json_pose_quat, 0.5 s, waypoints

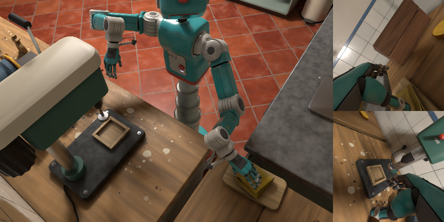R 310 -111 216, 0 0 -100, 93 37 0, 51, tips 9 1 82, 14 62 83, 3 61 82, -8 62 81, -18 61 71. L 372 467 108, 6 41 -91, -13 -90 -41, 63, tips 10 8 81, 14 -70 82, 2 -69 83, -9 -70 81, -19 -69 68. Camera 711 479 900, -43 -39 -82, -60 80 -7
{"right": {"position": [0.310, -0.111, 0.216], "rotation": [0.001, 0.560, 0.829, 0.000], "gripper": 0.051, "thumb": [0.009, 0.001, 0.082], "index": [0.014, 0.062, 0.083], "middle": [0.003, 0.061, 0.082], "ring": [-0.008, 0.062, 0.081], "little": [-0.018, 0.061, 0.071]}, "left": {"position": [0.372, 0.467, 0.108], "rotation": [0.209, -0.975, 0.068, -0.015], "gripper": 0.063, "thumb": [0.010, 0.008, 0.081], "index": [0.014, -0.070, 0.082], "middle": [0.002, -0.069, 0.083], "ring": [-0.009, -0.070, 0.081], "little": [-0.019, -0.069, 0.068]}}

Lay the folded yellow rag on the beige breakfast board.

{"done": true}
